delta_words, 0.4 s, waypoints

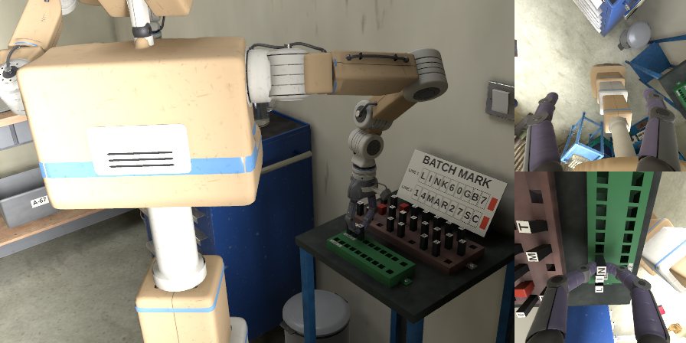R 213 794 1259, -5 100 -4, -82 -6 -57, 7, tips 0 -11 145, 0 12 146. L -307 471 1490, 0 100 0, 100 0 -9, 126, tips 0 75 146, 0 -74 147. Base. Camera 859, -3 44 90, 100 8 0

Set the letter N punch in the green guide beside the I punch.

R down 4 tipaway 0 close 7t500523486i500465477 L right 0 tipaway 0 B500500500
